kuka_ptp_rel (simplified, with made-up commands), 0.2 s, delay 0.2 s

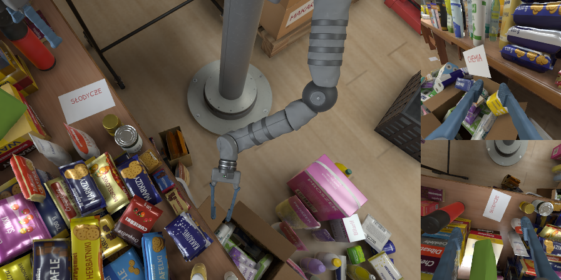R joints 99 48 -79 81 146 -139 90, 584 -343 1119, 0 0 -100, 5 100 0, 124. L joints 50 31 -94 66 -2 -74 -43, 717 332 726, 88 38 -29, 38 -92 -8, 33. Camera 799 332 1824, -26 -15 -95, -52 85 1

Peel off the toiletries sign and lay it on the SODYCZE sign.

L: PTP_REL {A1 0.12, A2 -0.23, A3 0.20, A4 -0.77, A5 0.19, A6 0.70, A7 0.01}
